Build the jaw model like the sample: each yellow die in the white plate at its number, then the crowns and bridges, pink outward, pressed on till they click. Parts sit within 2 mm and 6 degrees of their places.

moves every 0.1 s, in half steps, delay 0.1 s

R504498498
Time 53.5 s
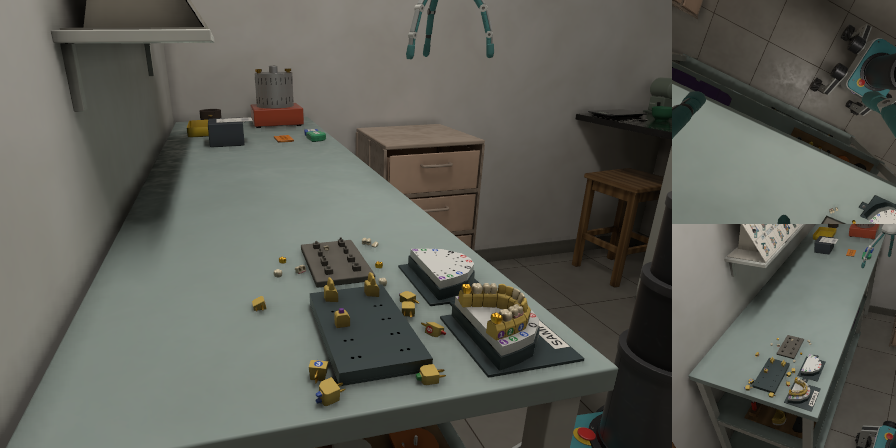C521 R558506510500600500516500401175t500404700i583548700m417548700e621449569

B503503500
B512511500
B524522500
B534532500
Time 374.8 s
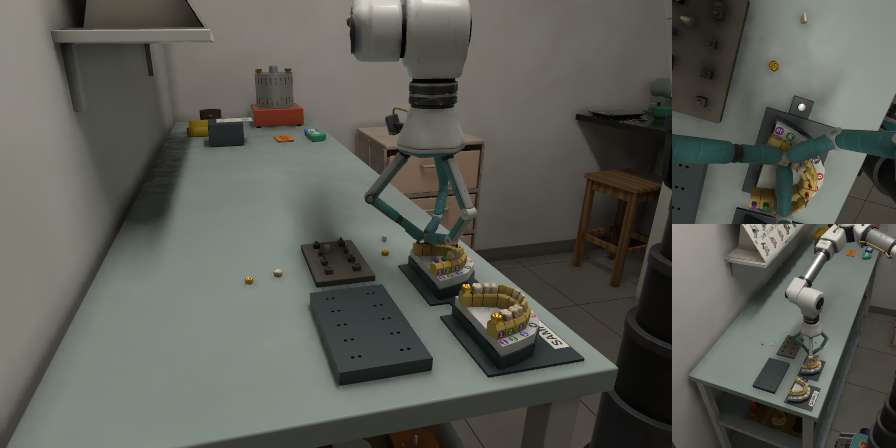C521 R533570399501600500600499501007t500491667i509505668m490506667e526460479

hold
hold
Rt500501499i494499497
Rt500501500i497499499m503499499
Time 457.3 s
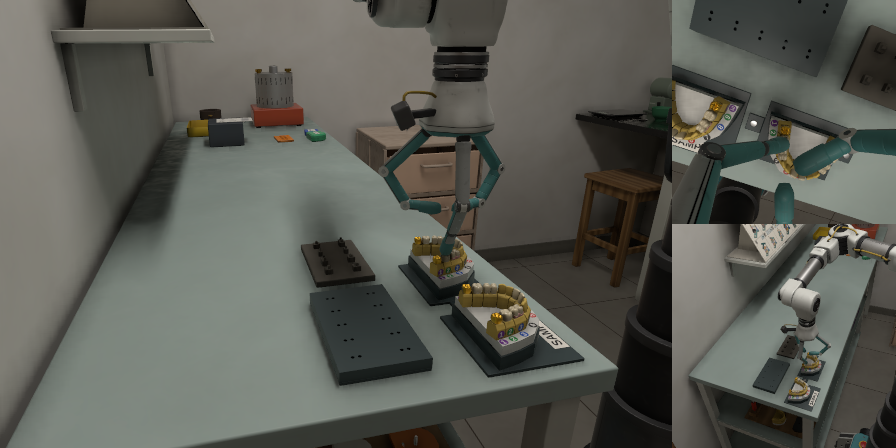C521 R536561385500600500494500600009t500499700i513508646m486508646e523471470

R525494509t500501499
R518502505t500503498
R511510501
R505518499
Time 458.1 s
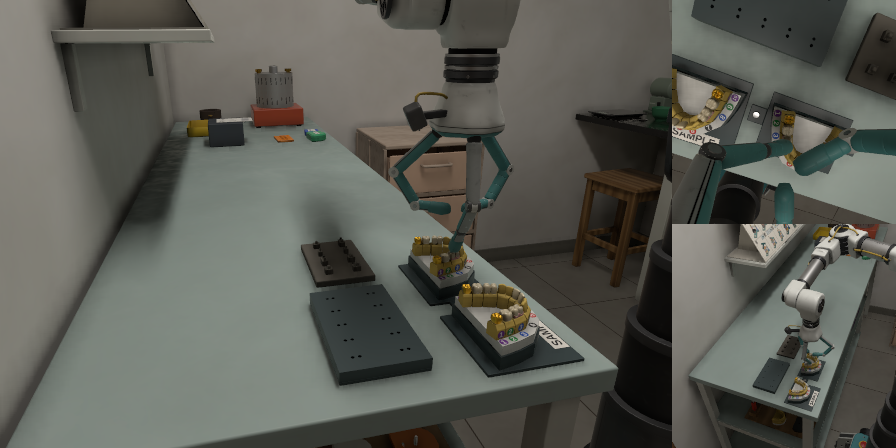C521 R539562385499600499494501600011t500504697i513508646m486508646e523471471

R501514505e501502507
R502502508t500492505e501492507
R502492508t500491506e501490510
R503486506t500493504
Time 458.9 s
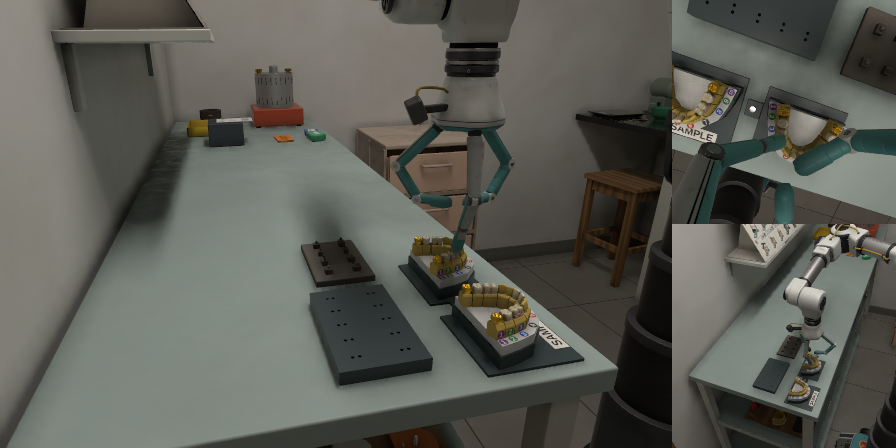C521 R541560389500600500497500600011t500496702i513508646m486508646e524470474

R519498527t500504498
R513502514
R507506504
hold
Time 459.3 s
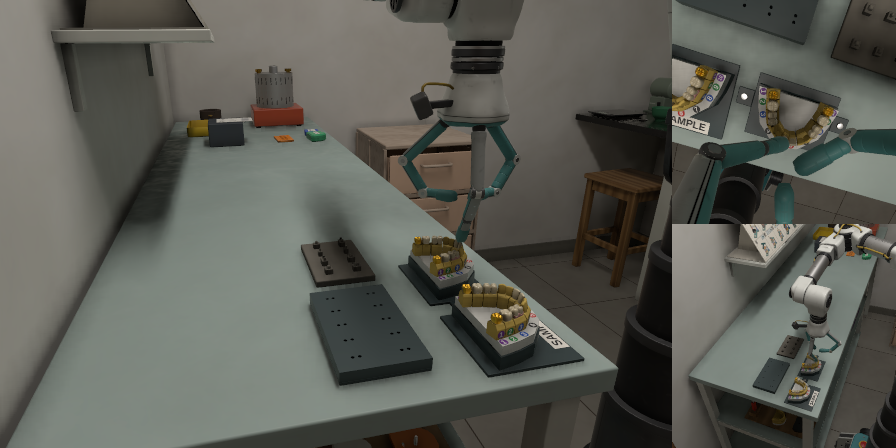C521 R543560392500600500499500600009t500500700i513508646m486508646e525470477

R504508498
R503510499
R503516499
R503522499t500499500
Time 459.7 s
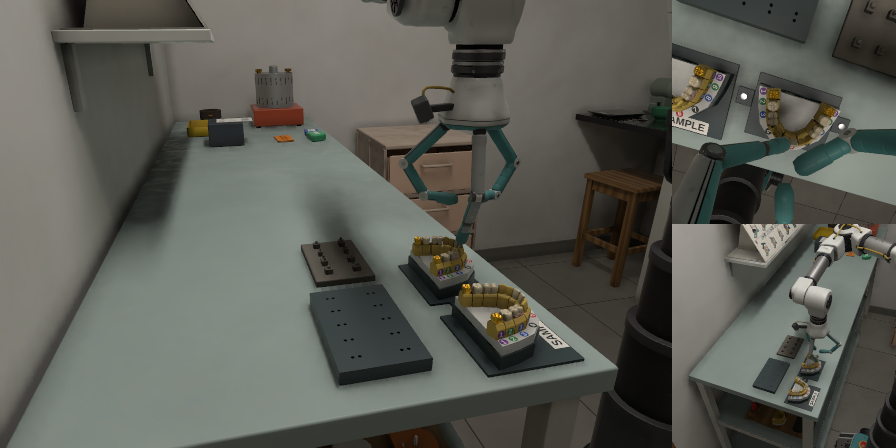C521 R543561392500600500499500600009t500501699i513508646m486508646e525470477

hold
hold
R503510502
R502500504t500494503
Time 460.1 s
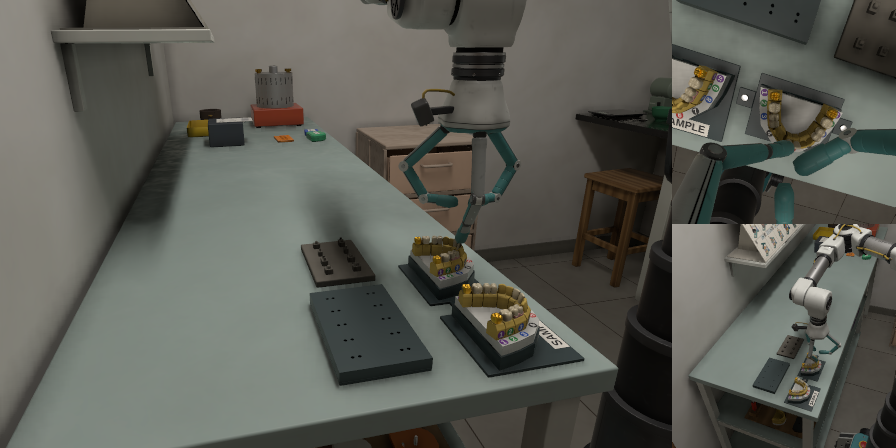C521 R543562392499600499499501600012t500505696i513508646m486508646e525471476

R502492504t500493503
R503486502t500493504
R504486500t500493504
hold
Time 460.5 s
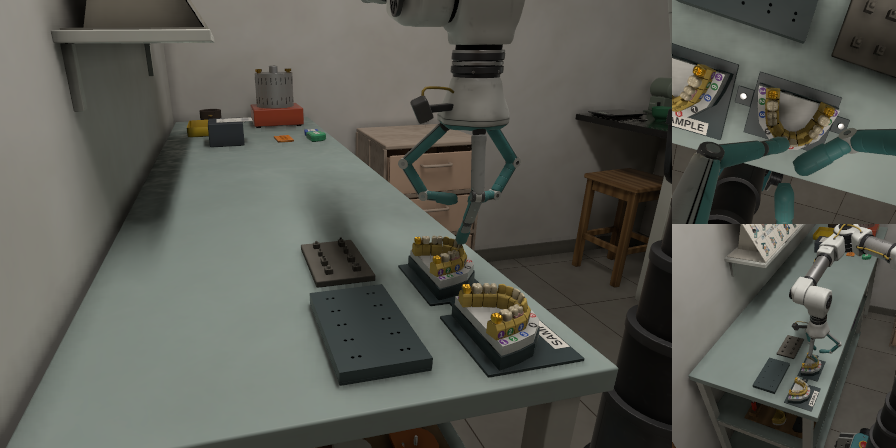C521 R543561392500600500499500600009t500498700i513508646m486508646e525470477

Rt500501500
Rt500504498
hold
hold
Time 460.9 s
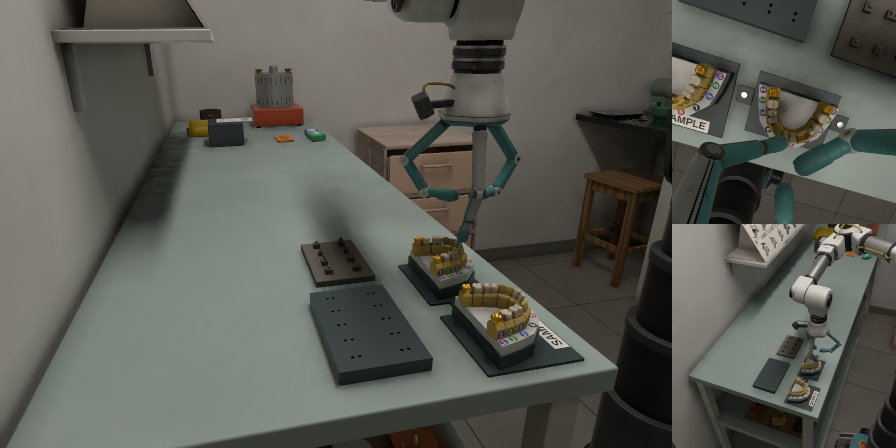C521 R543560392500600500499500600009t500499700i513508646m486508646e525470477

R501498503500476500500
R499498506500452500500
R498498512500430500500e507490516
R498498512500424500500e507490516
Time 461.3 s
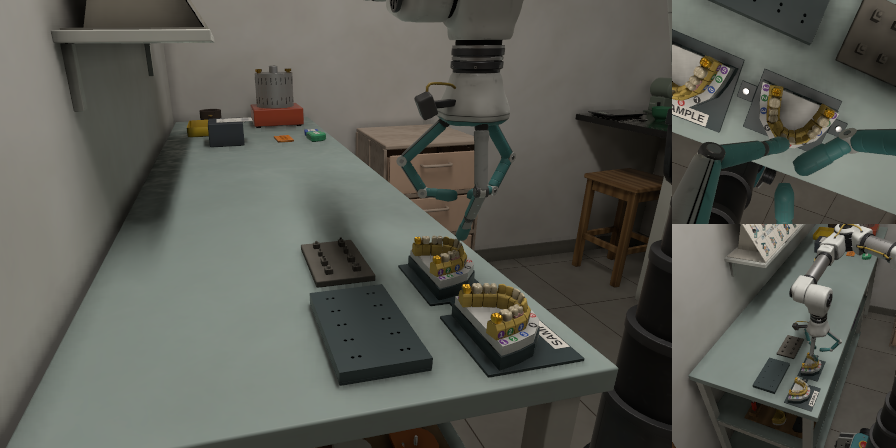C521 R543560393500600500486500599009t500500700i513508646m486508646e525470478

R499500511502442501500e504490516
R501502505
R502506501
R503506499500494500500
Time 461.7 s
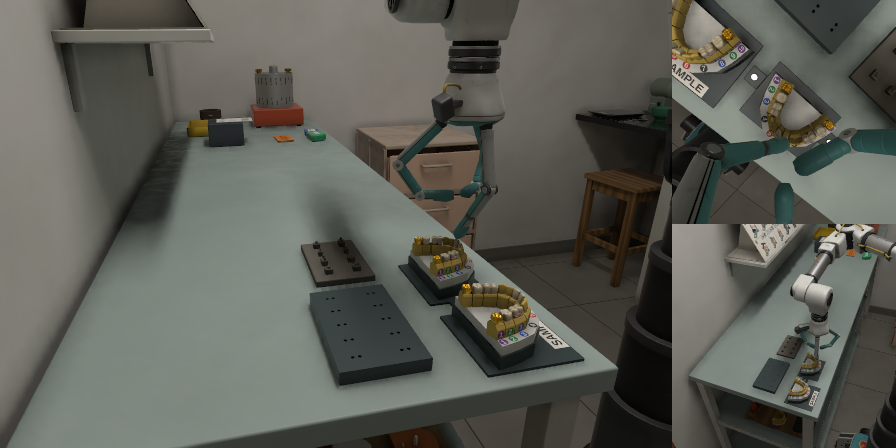C521 R543560395500600500458500591009t500500700i513508646m486508646e526468479

R501508498
R501510498
R501516498
R503520499
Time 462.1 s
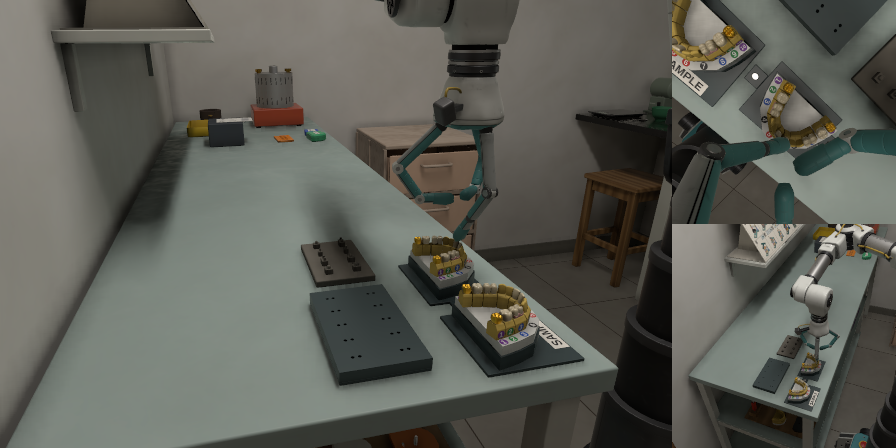C521 R543561395500600500456500590009t500501699i513508646m486508646e526469479

R503520499
hold
R501508503
R501498503
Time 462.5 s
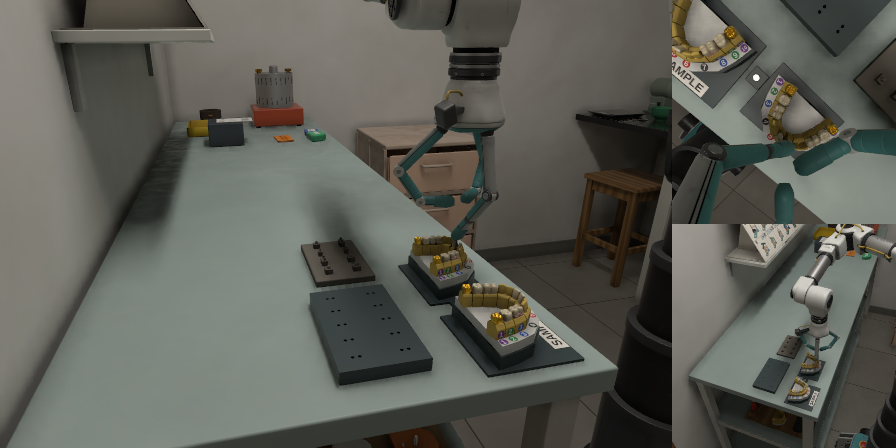C521 R543562394499600500456500590013t500506696i513508646m486508646e526469479

R501490503t500493504
R501486503t500492504
R492486507500504500500t500492504
R480490511500506500500
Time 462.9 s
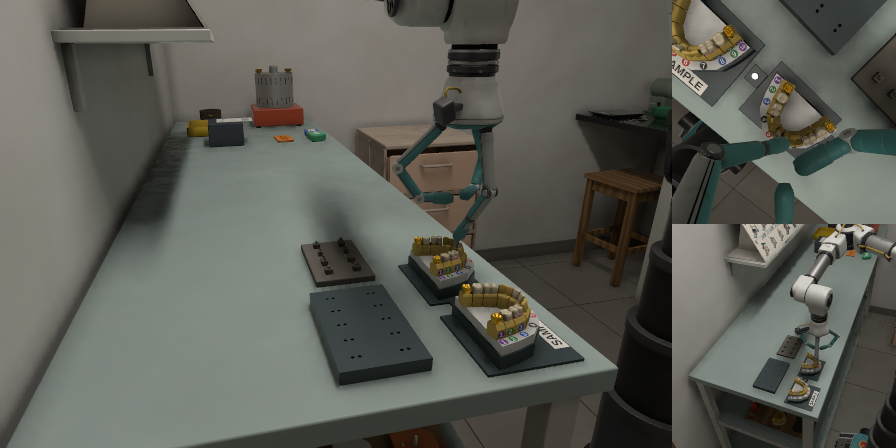C521 R542561395500600500456500590009t500498700i513508646m486508646e526469479

R470494517500508500500t500501500
R468498521500508500500t500504498
R477500517
R488504509500504500500
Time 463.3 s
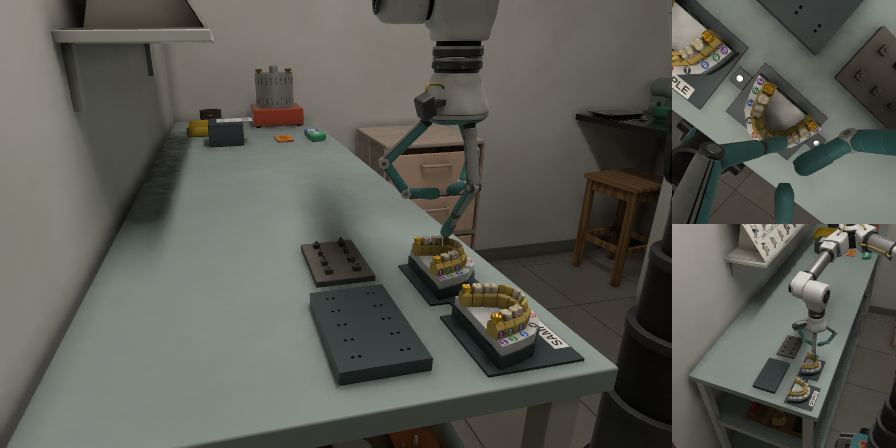C521 R538560398500600500460500591009t500499700i513508646m486508646e527468483

R496512502
R500518500
R501524498
R503530499
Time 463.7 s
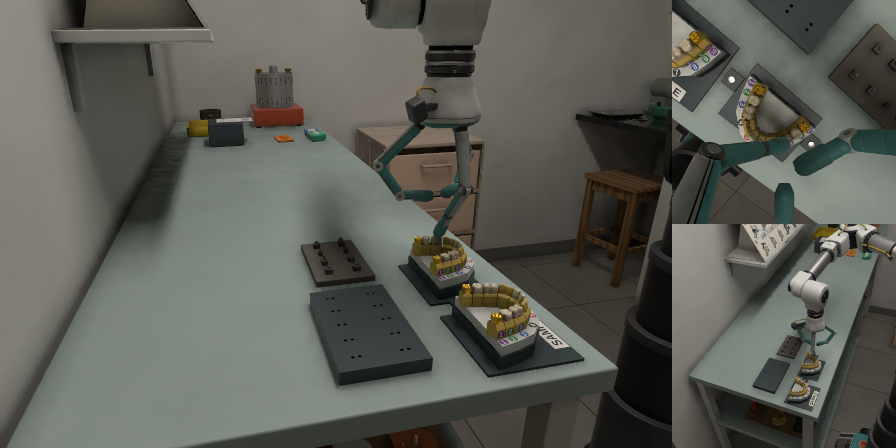C521 R537561398500600500461500592009t500501699i513508646m486508646e528469484

R502530501
R500526504
R499514506t500497503
R498502508t500496503
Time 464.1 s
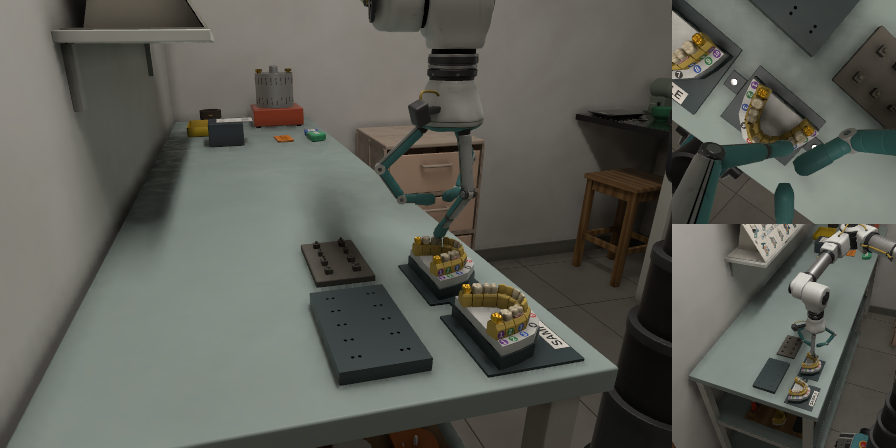C521 R537562397500600499461501592011t500505696i513508646m486508646e528470484

R498492508
R497486505t500495504e502488504
R486486504t500495503e502486504
R475488500t500497502
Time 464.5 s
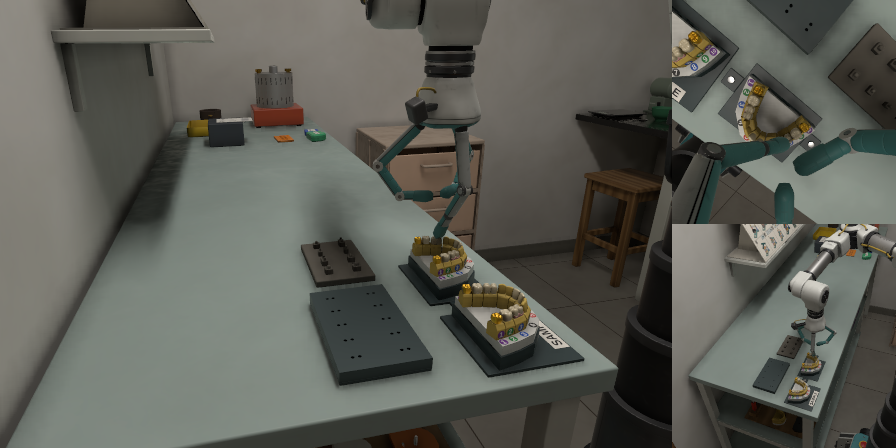C521 R536561399500600500461500592009t500499700i513508646m486508646e528469485

R476494498t500499500
R486500497t500502499
R495508497
R501514498t500502499
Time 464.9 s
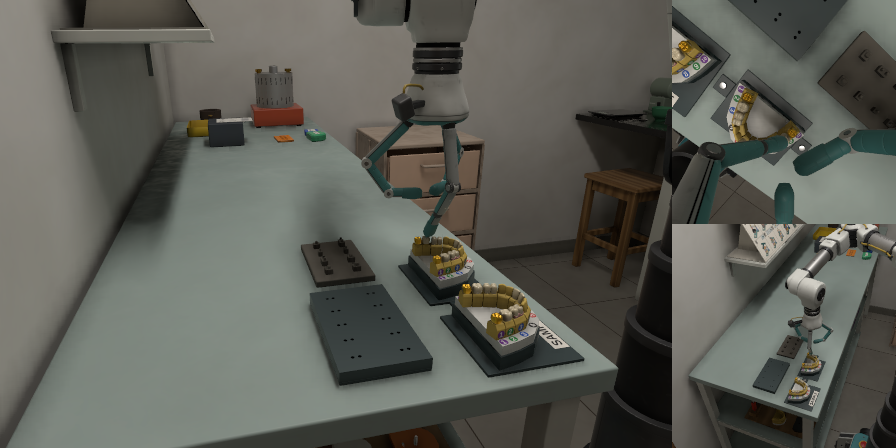C521 R533561399500600500461500592010t500498701i513508646m486508646e528468485

R503520499
R503522499
R502522501
R501518503
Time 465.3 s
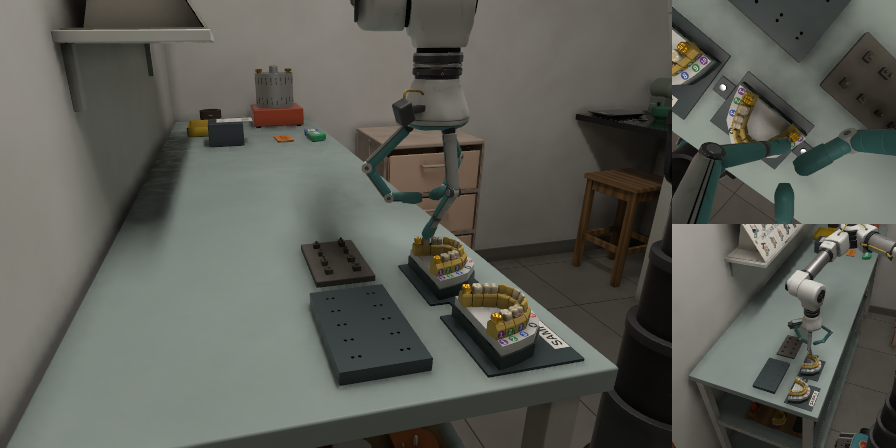C521 R533562398500600499461501592010t500502698i513508646m486508646e528469484

R500510504
R500500504
R500492504t500496503
R501486503t500495503
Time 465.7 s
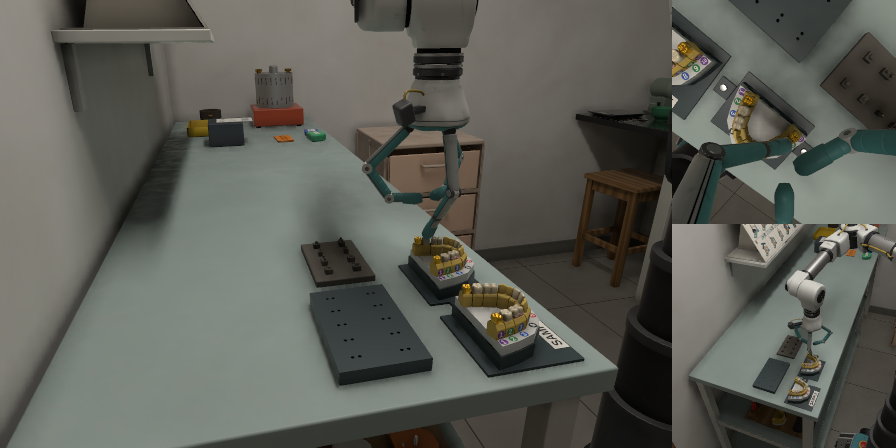C521 R533562398500600500461500592010t500502698i513508646m486508646e528469484

R502486501
hold
Rt500501499
Rt500502499
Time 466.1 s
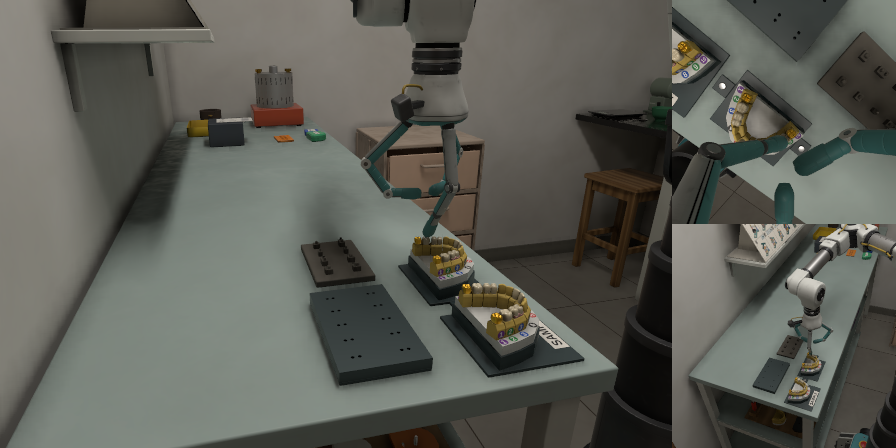C521 R533560399500600500461500592010t500498701i513508646m486508646e528468485

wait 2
R492496498
R483496497
R480500498
R488506498
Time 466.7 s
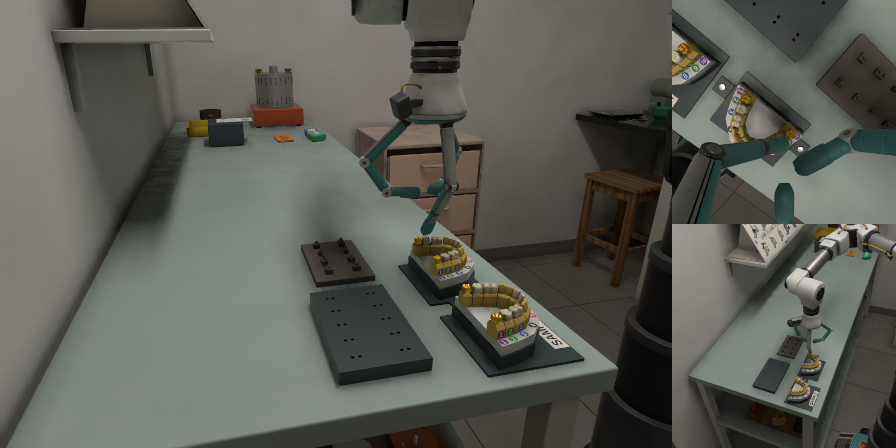C521 R532560399500600500461500592009t500500700i513508646m486508646e528468485

R497512498
R501516498
R503520499
R503524499
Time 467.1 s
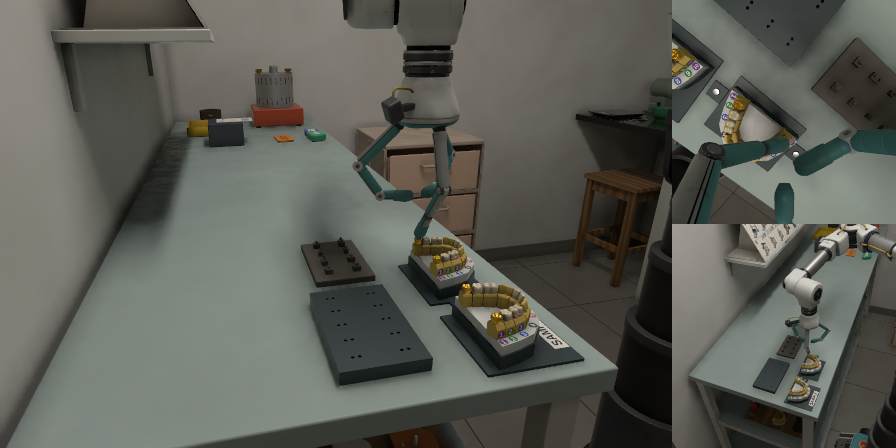C521 R530561398500600500461500592009t500500700i513508646m486508646e528469485

R502524501
R501520503
R500510504
R500500504t500495503
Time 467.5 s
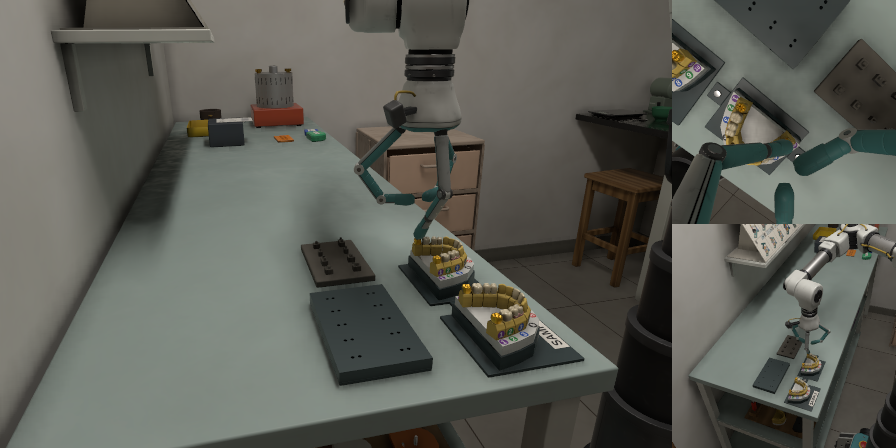C521 R530562398500600499461501592011t500504697i513508646m486508646e528470484

R500492504t500494503
R501486503t500494504
R502486501t500494503
hold
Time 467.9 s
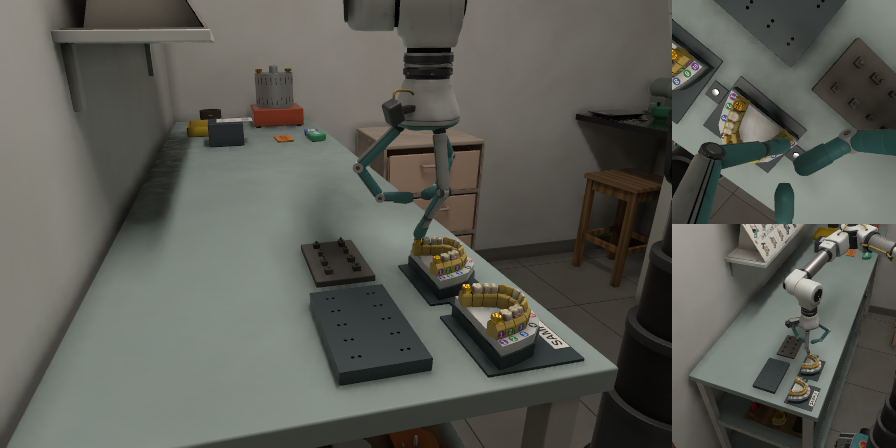C521 R530562399500600500461500592009t500500700i513508646m486508646e528469485

Rt500500499
Rt500503498
hold
hold
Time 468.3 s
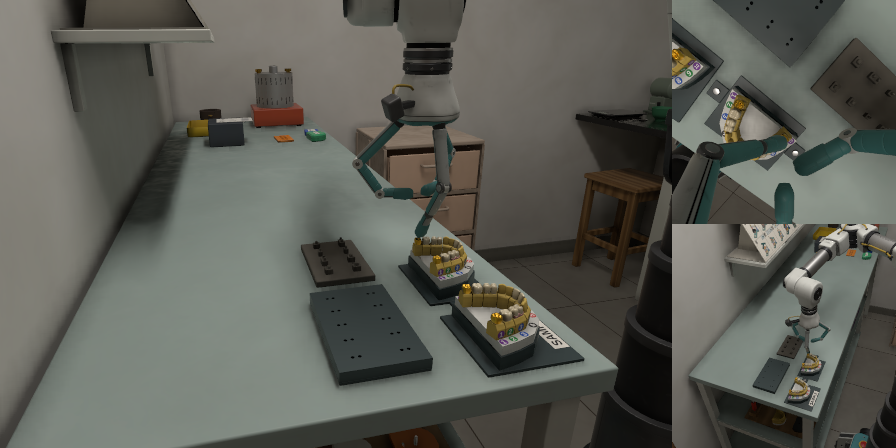C521 R530561399500600500461500592009t500498700i513508646m486508646e528469485

R503490499t500501500
R503478499
R505456499503506495500e502476501
R507440499505514487500
R511440501509526475500
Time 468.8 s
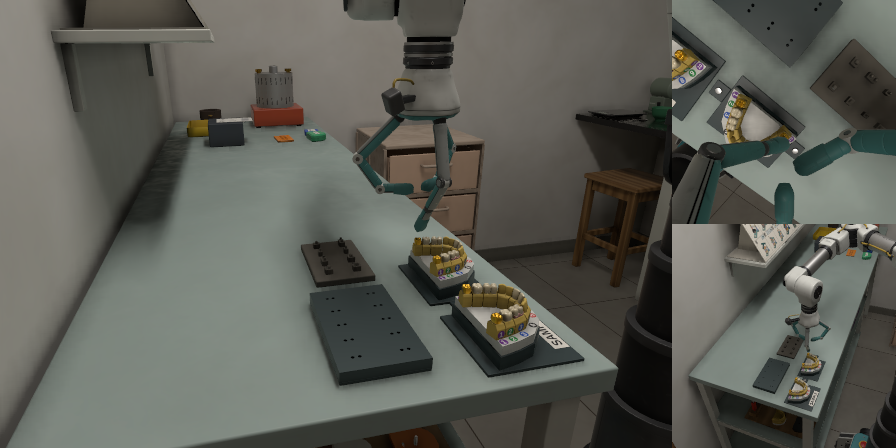C521 R530558399500600500461500592009t500500700i513508646m486508646e528467485

R514452503513534466500
R514474503513536466500
R512490502512530470500
hold
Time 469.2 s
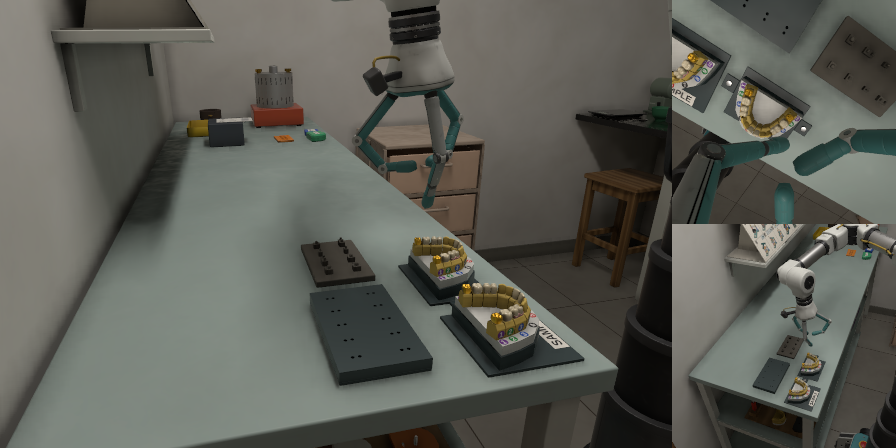C521 R533550400515599504475500597009t500500700i513508646m486508646e528465484

R507500499506510490500
hold
hold
R503498499500500500500
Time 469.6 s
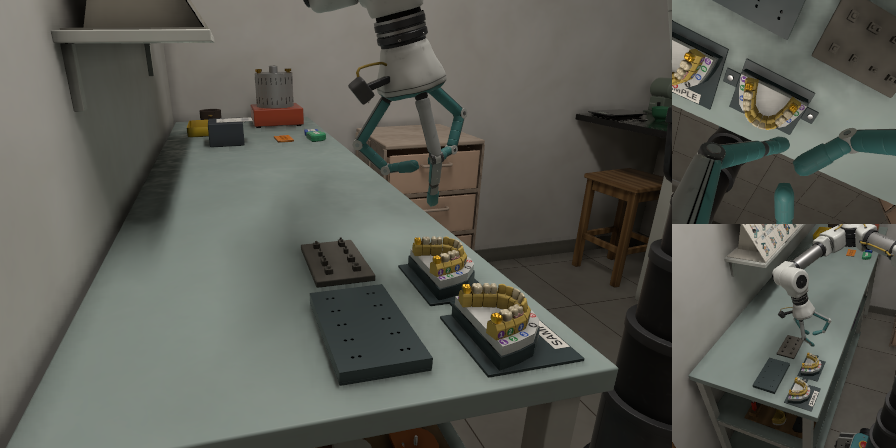C521 R534550400524597506483498599009t500500700i513508646m486508646e527467482

hold
Ri501500501m500500501
Rt500486504i506503515m495503515
Rt500455509i525514541m475514541
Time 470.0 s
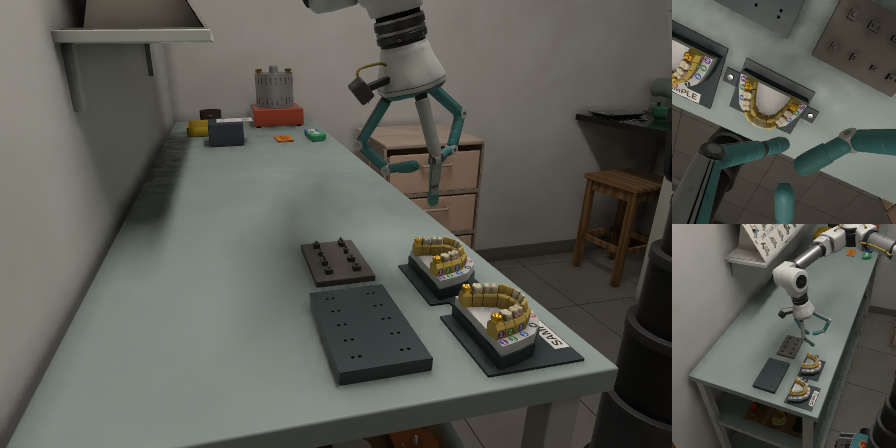C521 R534550400524597506483498599009t500499700i514508647m486508647e527467482

Rt500432505i551530550m448530550
Rt500429497i560535534m440535534
Rt500449491m459523512
Ri518510500m482510500
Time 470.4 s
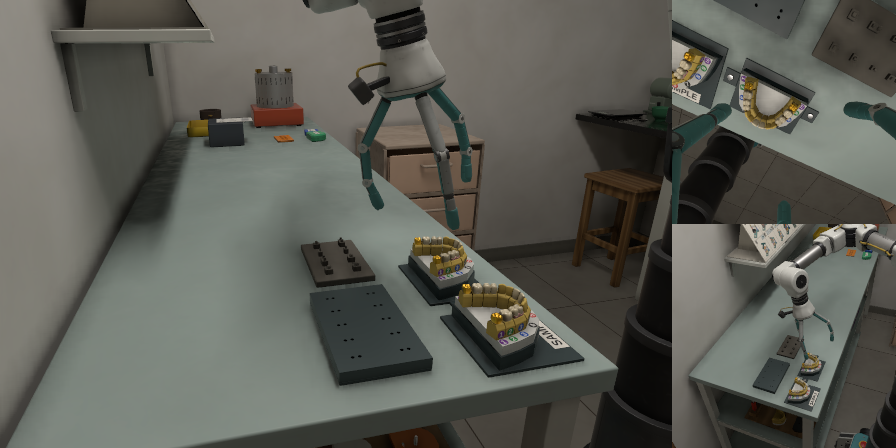C521 R534550400524597506483498599155t500420705i574543700m426543700e527467482

hold
hold
R511484497497502505500
R522470494493506512500
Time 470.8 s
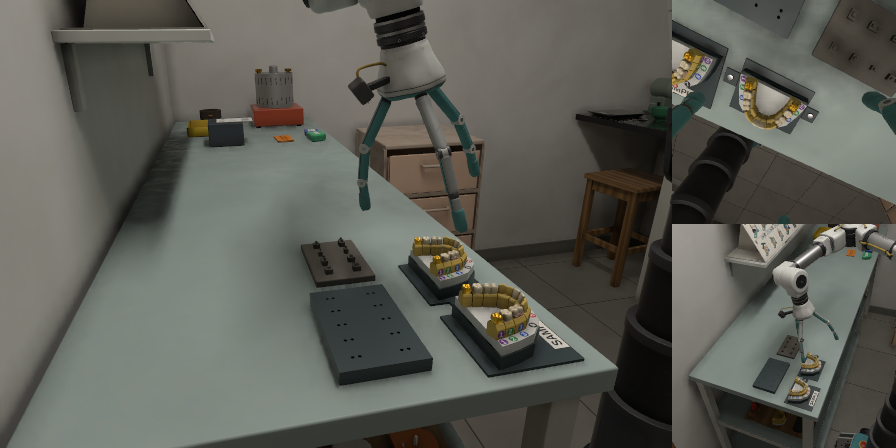C521 R534550400524597506483498599175t500404699i583548699m417548699e527467483

R544458488485512526500
R566458485477518540500
R582470482471522548500
R588484479467522550500e520472534
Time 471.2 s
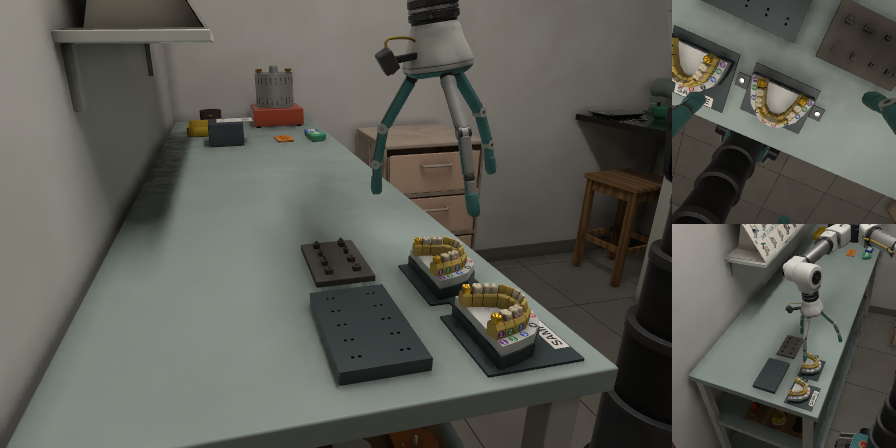C521 R539545398510599498490503599175t500404699i583548699m417548699e529463487

R575498481469518542500e513480521
R560506484475514532500e505492507
R536506489
R520504493
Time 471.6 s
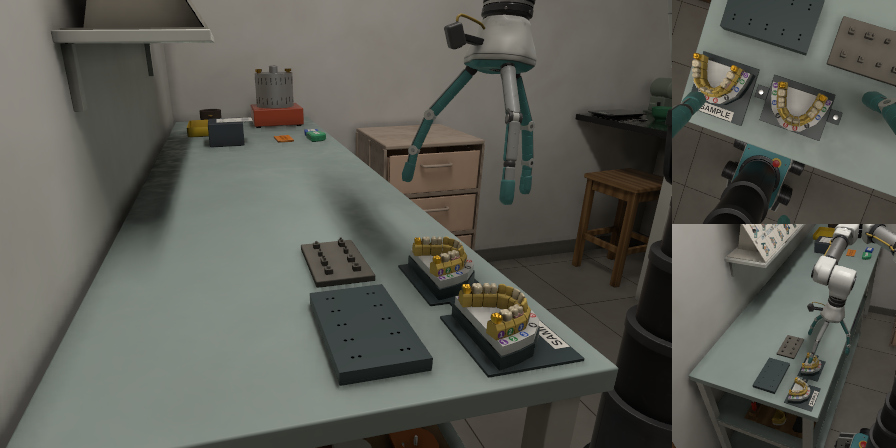C521 R549545395487598482497517598175t500404699i583548699m417548699e531459490

R509500496496502502500
hold
hold
hold
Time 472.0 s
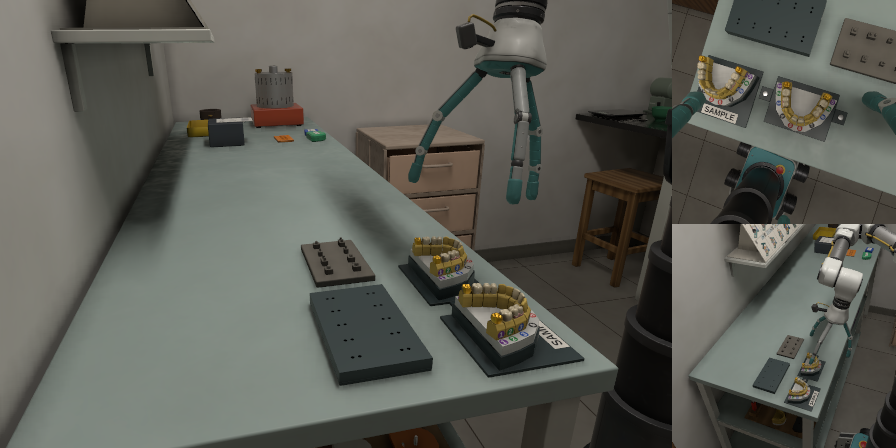C521 R550545394484597480498520598175t500404699i583548699m417548699e531460490

R498490503498510496500
R490482510494524490500
R477480519490542481500
R467482530485560473500
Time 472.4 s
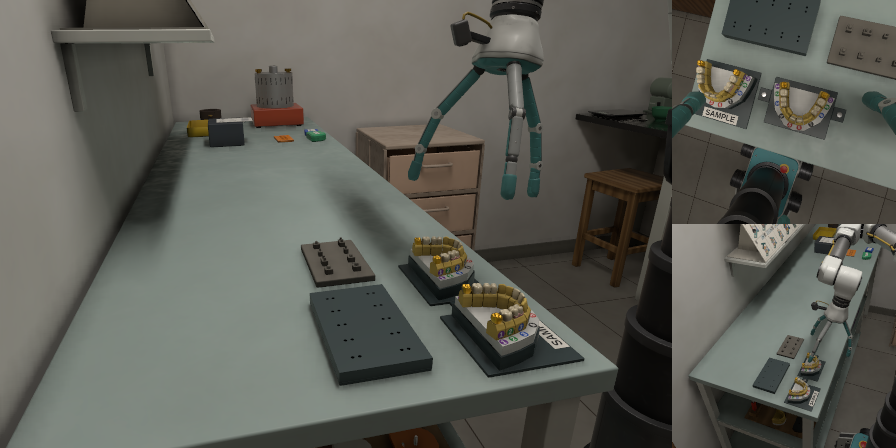C521 R549544395486597480505521598175t500404699i583548699m417548699e532460492

R457490540482578462500
R449500549480594454500e580534610
R443510552482604446500e580538601
R439522555484608443500e576536585
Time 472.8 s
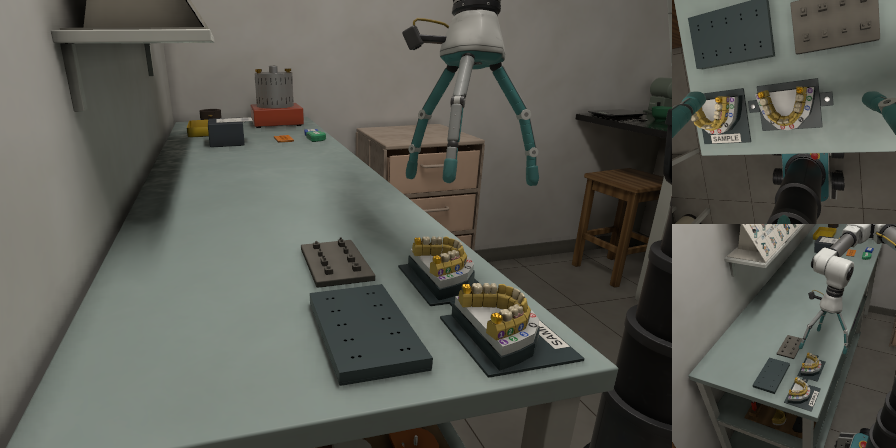C521 R543543401496597475547524585175t500404699i583548699m417548699e540464505

R439540555490608441500
R440558553493604440500
R448574546497590448500
R460584537499570458500
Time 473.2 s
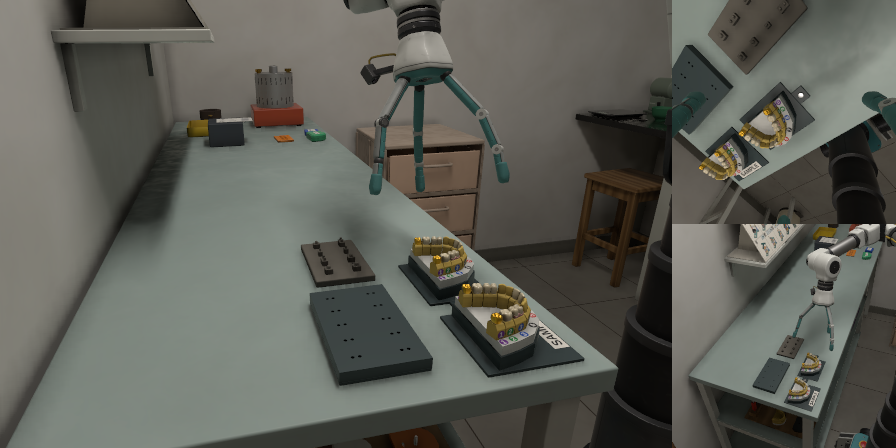C521 R534549409510594467590506543175t500404699i583548699m417548699e550469516

R474582525500546472500
R488570514500528484500
R495546504
hold
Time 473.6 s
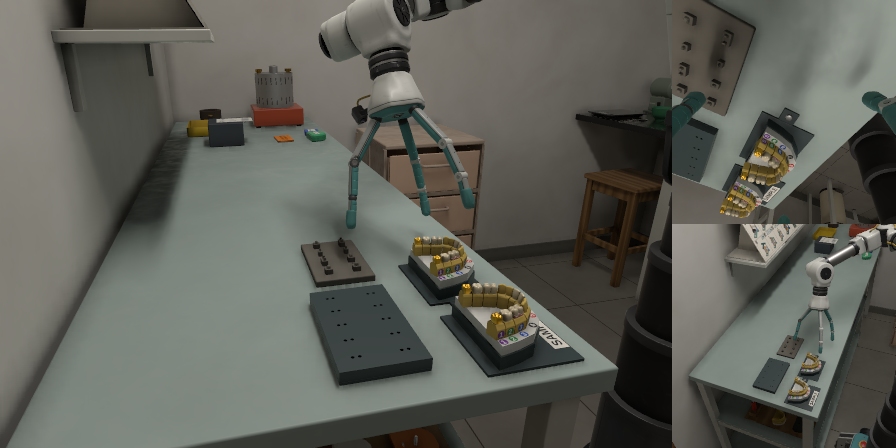C521 R530561413516592463598491519175t500404699i583548699m417548699e553476519

hold
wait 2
R503498499
R503494499
R503482499
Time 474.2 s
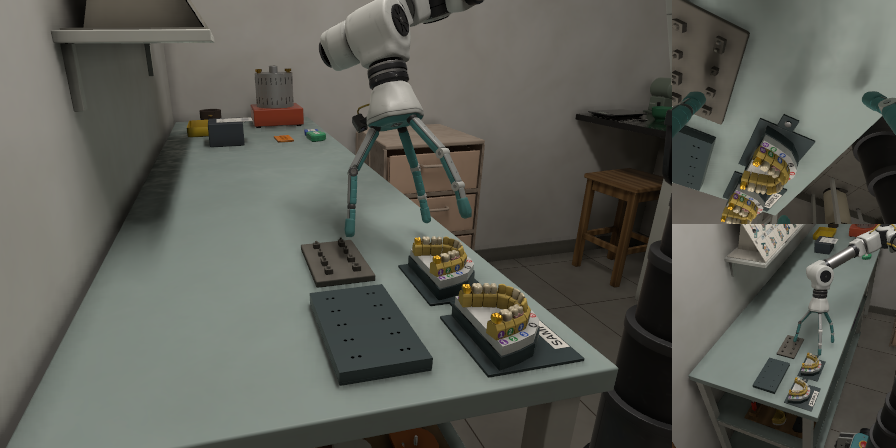C521 R530563413516592463598490517175t500404699i583548699m417548699e553477519

R503464499
R500440500e508474509
R498418503
R494394515
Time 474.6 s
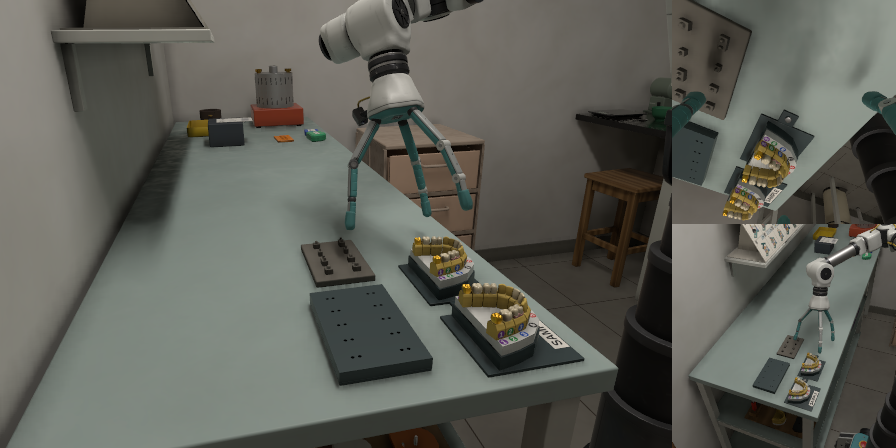C521 R530559413516592463598490517175t500404699i583548699m417548699e554475519

R491380525
R484392539
R479416548
R480458546
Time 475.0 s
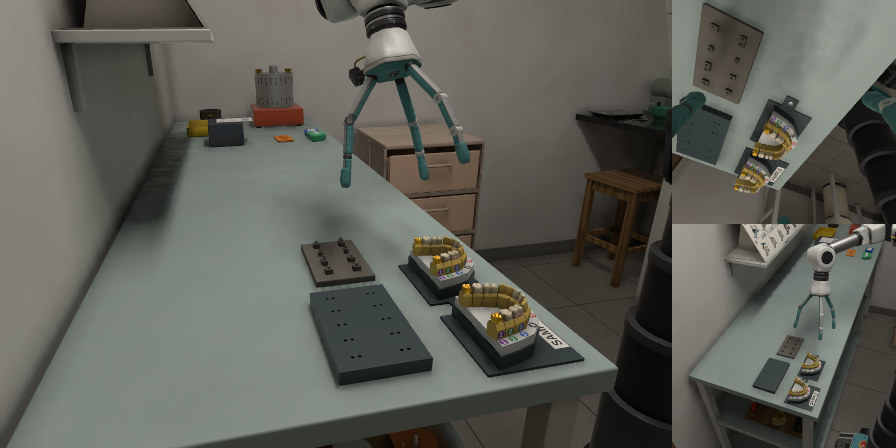C521 R528543416515592463598491517175t500404699i583548699m417548699e557470522

R484490537
R493506521
hold
hold
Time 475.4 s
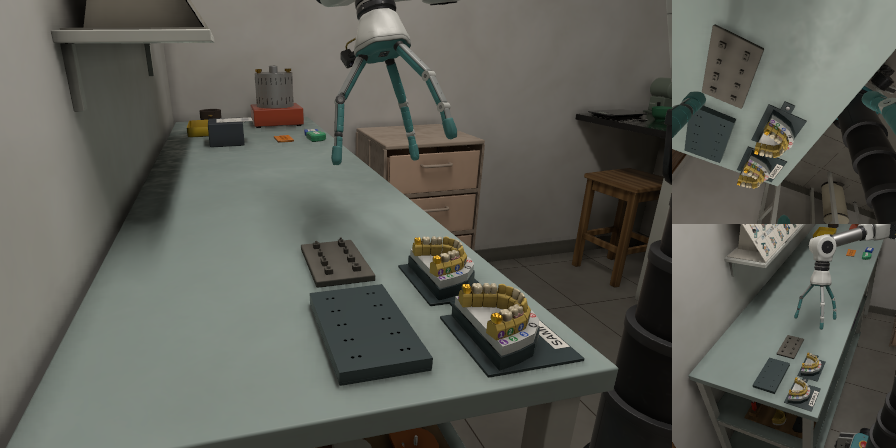C521 R525539423516592463598490517175t500404699i583548699m417548699e560469525

hold
hold
R501498498
hold
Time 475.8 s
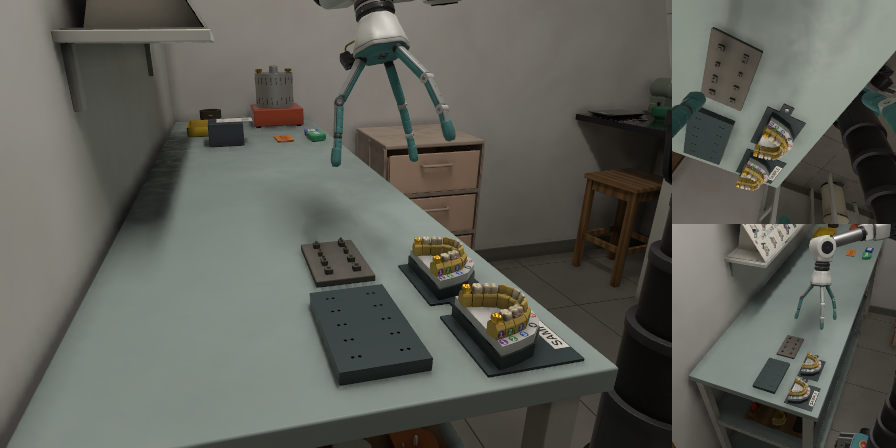C521 R525539423516592463598490517175t500404699i583548699m417548699e561469525

hold
hold
hold
hold
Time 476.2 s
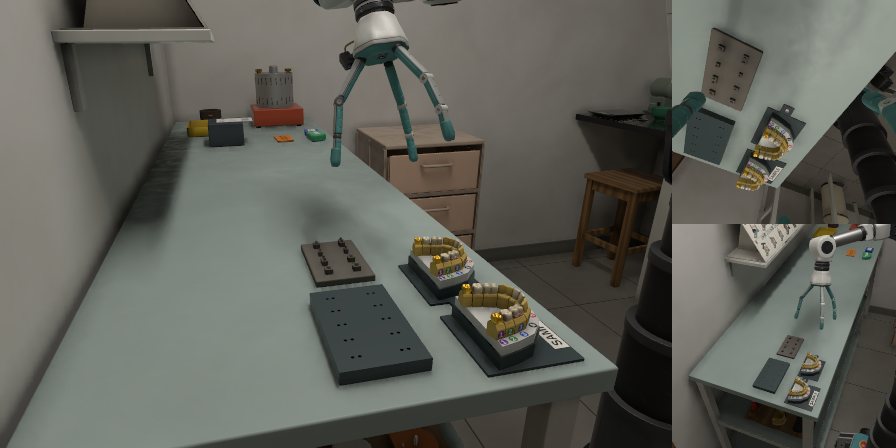C521 R525539423516592463598490517175t500404699i583548699m417548699e560469525

done
